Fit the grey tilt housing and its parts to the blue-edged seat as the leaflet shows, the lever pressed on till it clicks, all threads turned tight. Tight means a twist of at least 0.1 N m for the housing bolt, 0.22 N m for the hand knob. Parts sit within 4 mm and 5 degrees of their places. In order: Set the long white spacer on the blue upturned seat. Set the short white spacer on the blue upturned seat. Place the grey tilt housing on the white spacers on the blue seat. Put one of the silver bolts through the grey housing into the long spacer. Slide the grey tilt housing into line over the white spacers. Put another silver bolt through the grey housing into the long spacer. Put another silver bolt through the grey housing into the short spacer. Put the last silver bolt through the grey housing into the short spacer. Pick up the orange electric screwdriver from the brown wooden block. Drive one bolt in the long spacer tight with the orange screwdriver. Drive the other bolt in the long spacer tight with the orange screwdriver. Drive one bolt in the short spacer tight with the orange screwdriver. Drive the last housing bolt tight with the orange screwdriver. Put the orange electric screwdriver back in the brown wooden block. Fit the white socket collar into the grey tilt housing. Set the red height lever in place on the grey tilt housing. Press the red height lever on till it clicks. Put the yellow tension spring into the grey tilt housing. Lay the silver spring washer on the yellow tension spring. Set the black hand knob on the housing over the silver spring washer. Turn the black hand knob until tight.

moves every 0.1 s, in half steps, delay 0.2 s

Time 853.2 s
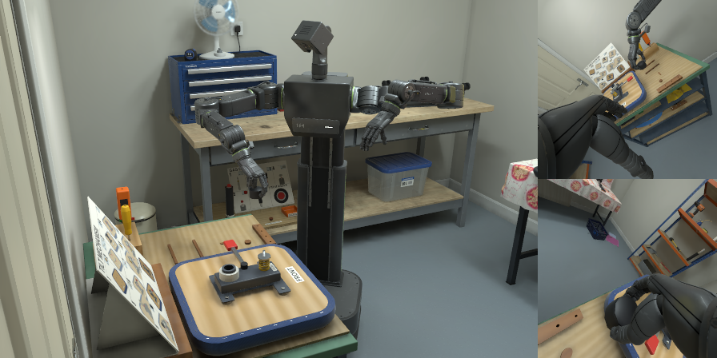C522 R483669644500600500572500431043t512511604i520566605m505567605r491536547l482535543e435620727 L584634660500600500586500551081t513510603i518411604m503410605r489410602l476412586e663604713

B529515496
B537520495
B543524493
B549526492
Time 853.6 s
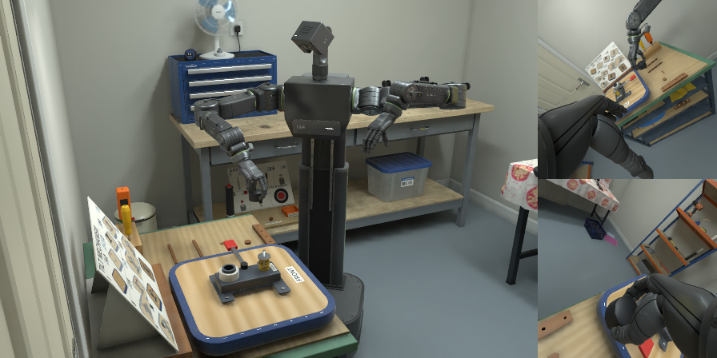C522 R484669633500600500571500430043t512511604i520566605m505567605r491536547l482535543e437620716 L585634648500600500586500551081t513510603i518411604m503410605r489410602l476412586e665604700

B553528492
B556530492
B557530491
B557530491
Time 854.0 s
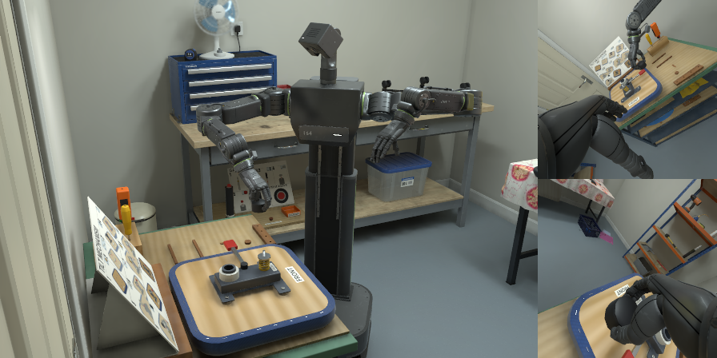C522 R487669611500600500570500428043t512511604i520566605m505567605r491536547l482535543e441619695 L588634623500600500587500549081t513510603i518411604m503410605r489410602l476412586e669604674

B555529492
B552528492
B547525493
B541522494
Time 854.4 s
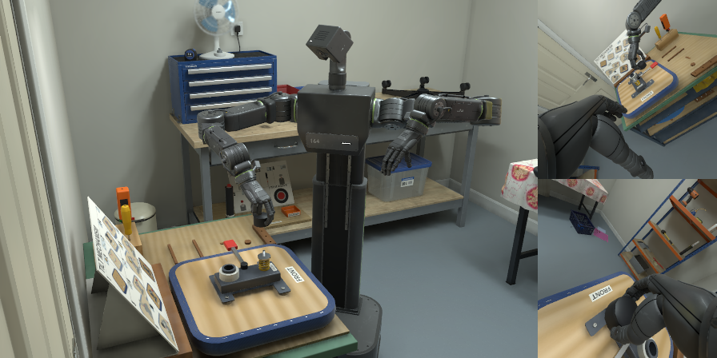C522 R489669587500600500568500427043t512511604i520566605m505567605r491536547l482535543e445619672 L590634597500600500589500546081t513510603i518411604m503410605r489410602l476412586e673605646

B535519495
B528515496
B519510497
B509505498
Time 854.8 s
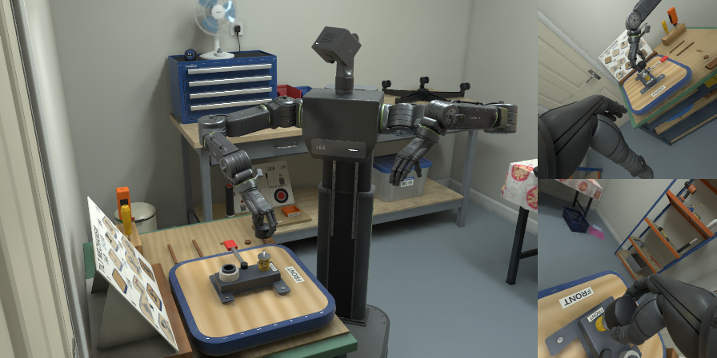C522 R490669571500600500567500426043t512511604i520566605m505567605r491536547l482535543e447619658 L591634579500600500589500545081t513510603i518411604m503410605r489410602l476412586e675605627

hold
hold
hold
hold
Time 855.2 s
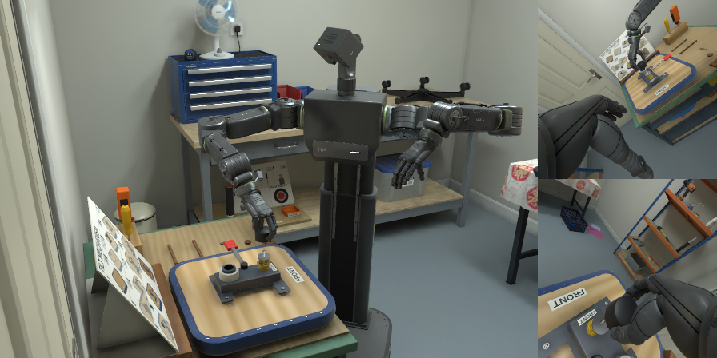C522 R490669570500600500567500425043t512511604i520566605m505567605r491536547l482535543e448619656 L591634577500600500589500545081t513510603i518411604m503410605r489410602l476412586e675605625

hold
hold
hold
hold
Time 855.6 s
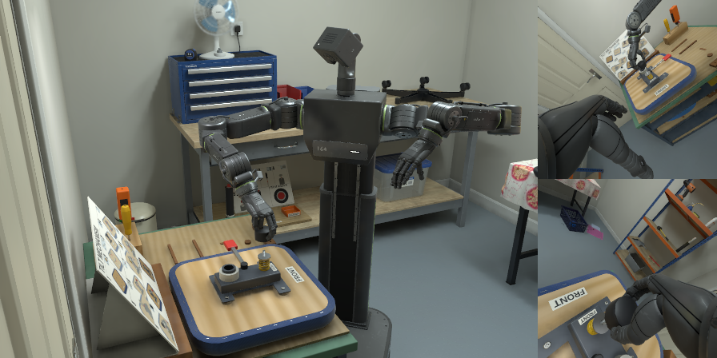C522 R490669569500600500567500425043t512511604i520566605m505567605r491536547l482535543e448619655 L591634577500600500589499545081t513510603i518411604m503410605r489410602l476412586e675604624

R501506504
R500518502
R500532500500500502500
R500538500
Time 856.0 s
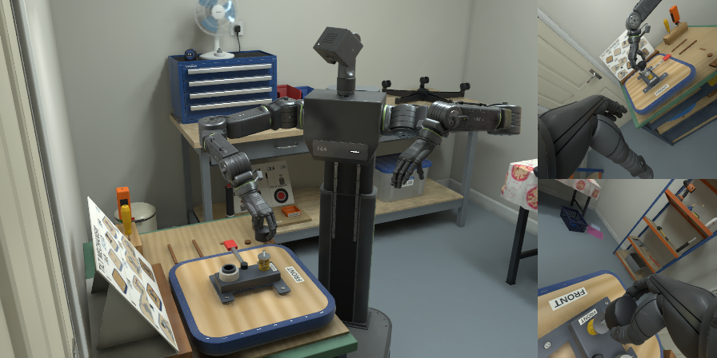C522 R490670569500600500567500425043t512511604i520566605m505567605r491536547l482535543e448620655 L591634577500600500589500545081t513510603i518411604m503410605r489410602l476412586e675604624

R500538502
R501532504499500502500
R501520504
hold
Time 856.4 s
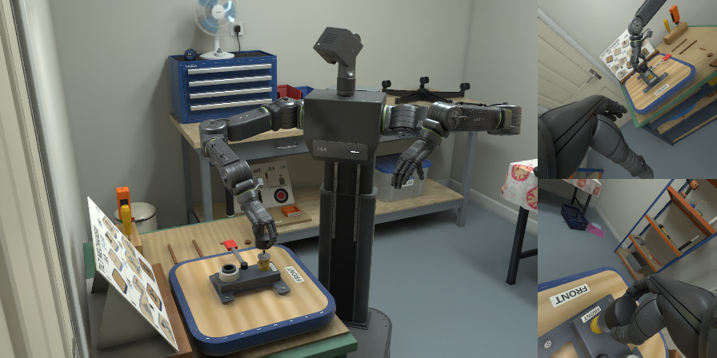C522 R490676569499600500567501425043t512511604i520566605m505567605r491536547l482535543e449623655 L591634577500600500589500545081t513510603i518411604m503410605r489410602l476412586e675604624

hold
hold
hold
R499498502
hold
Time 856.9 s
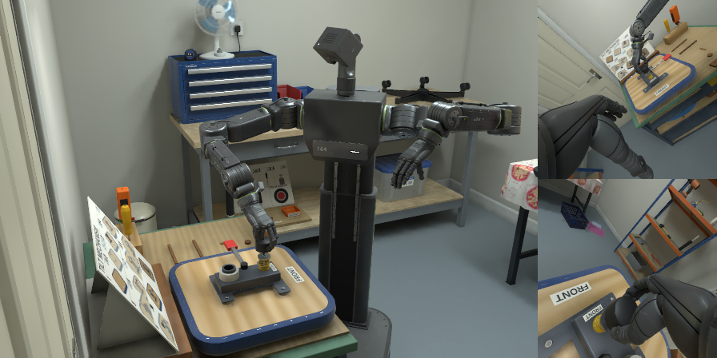C522 R490678569498600499567501425043t512511604i520566605m505567605r491536547l482535543e449623655 L591634577500600500589500545081t513510603i518411604m503410605r489410602l476412586e675604624

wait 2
R499500502
R499502502
R499504502
R500504502
R500506502
R500510502
